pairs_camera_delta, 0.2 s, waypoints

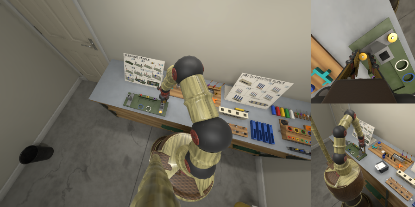R 77 -15 1056, 0 39 92, -74 62 -26, 25. Base. Camera 1015, 0 -39 -92

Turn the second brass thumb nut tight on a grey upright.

position x=+0 y=-1 z=-1 rotation rx=-0.1 ry=+0.0 rz=+0.1 grip=+15 | base forward=+0 left=+0 turn_left=+0.0
